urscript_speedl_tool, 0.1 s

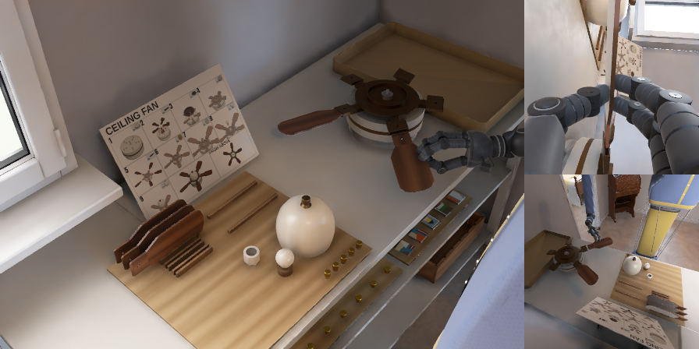R 412 1075 1273, -99 11 -4, -11 -99 0, 0, tips 0 -11 175, 15 9 178, -15 9 177. Base. Camera 1996, -2 66 75, 100 3 0

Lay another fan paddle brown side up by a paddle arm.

speedl(in_tool([-0.037, 0.001, 0.005, 0.00, 0.00, 0.00]), a=5)
rq_move(255)
set_thumb([0.000, 0.000, 0.000])
set_index([0.000, 0.000, 0.000])
set_middle([0.000, 0.000, 0.000])
set_base([0.000, 0.000, 0.00])
